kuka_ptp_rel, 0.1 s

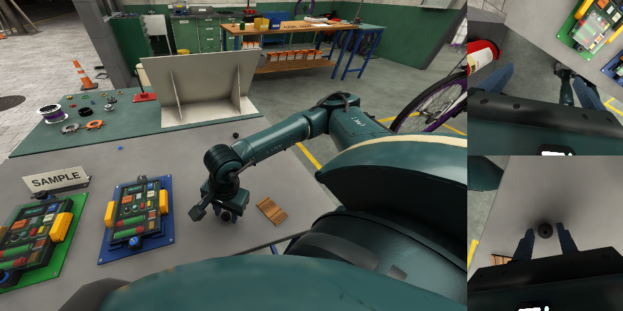R joints 73 53 -94 135 -109 85 -35, 295 -172 22, -1 0 -100, 89 46 -1, 42. L joints -24 119 26 97 116 -85 19, 421 416 237, 0 0 -100, 0 -100 0, 110. Torso joints 398. Base. Head -37 44. Camera 95 -49 480, 58 -43 -69, -60 -80 0

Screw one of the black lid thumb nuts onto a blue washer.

R: PTP_REL {A1 -0.01, A2 -0.11, A3 -0.08, A4 0.11, A5 -0.29, A6 0.14, A7 0.24}
R: GRIP(1.5)
